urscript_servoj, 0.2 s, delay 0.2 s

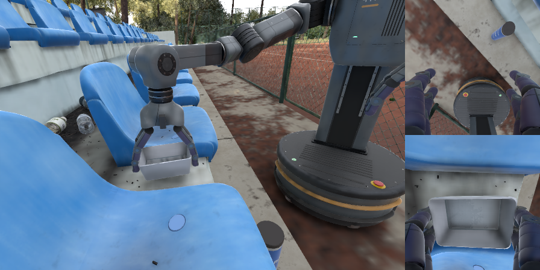R joints 66 28 -36 31 -139 88 34, 813 -403 537, 5 -5 -100, -75 66 -7, 147, tips 22 -84 177, 22 82 178, -22 82 178, -22 -83 177. L joints 82 48 -78 104 -93 98 -34, 536 108 686, 0 0 -100, 0 -100 0, 151, tips 22 88 176, 22 -88 176, -22 -88 176, -22 88 176. Torso joints 316. Camera 1094 -30 843, -69 -56 -46, -61 79 -5
servoj([1.1485, 0.4860, -0.6240, 0.5494, -2.4208, 1.5294, 0.5888]) # right
rq_move(8) # right
set_thumb([0.022, -0.084, 0.177]) # right
set_index([0.022, 0.082, 0.178]) # right
set_middle([-0.022, 0.082, 0.178]) # right
set_ring([-0.022, -0.083, 0.177]) # right
servoj([1.4357, 0.8389, -1.3579, 1.8214, -1.6305, 1.7018, -0.6016]) # left
rq_move(0) # left
set_thumb([0.022, 0.088, 0.176]) # left
set_index([0.022, -0.088, 0.176]) # left
set_middle([-0.022, -0.088, 0.176]) # left
set_ring([-0.022, 0.088, 0.176]) # left
set_torso([0.316])

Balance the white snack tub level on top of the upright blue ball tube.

servoj([1.1895, 0.5167, -0.6392, 0.6159, -2.3997, 1.6143, 0.6109]) # right
rq_move(33) # right
set_thumb([0.022, -0.077, 0.179]) # right
set_index([0.022, 0.073, 0.180]) # right
set_middle([-0.022, 0.073, 0.180]) # right
set_ring([-0.022, -0.072, 0.180]) # right
